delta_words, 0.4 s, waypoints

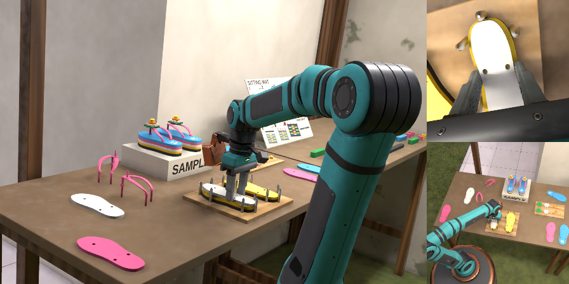R 114 482 1345, 0 100 1, -62 1 -78, 45. Camera 526, 3 25 97, 99 -11 0

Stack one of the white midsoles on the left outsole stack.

R down 1 tipaway 0 open 23
